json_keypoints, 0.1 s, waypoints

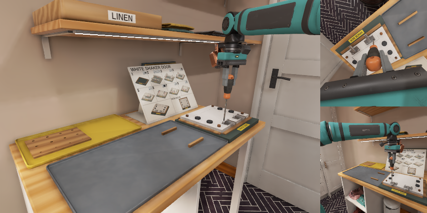R 596 6 222, 0 0 -100, -21 98 0, 31. Base. Camera -92 430 352, 94 -18 -30, -19 -98 1
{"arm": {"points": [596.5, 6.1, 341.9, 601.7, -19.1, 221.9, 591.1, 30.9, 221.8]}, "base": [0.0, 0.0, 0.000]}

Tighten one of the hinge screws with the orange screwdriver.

{"arm": {"points": [597.3, 4.7, 342.0, 617.4, -6.1, 222.0, 577.2, 15.1, 222.0]}, "base": [0.1, -0.1, 0.000]}
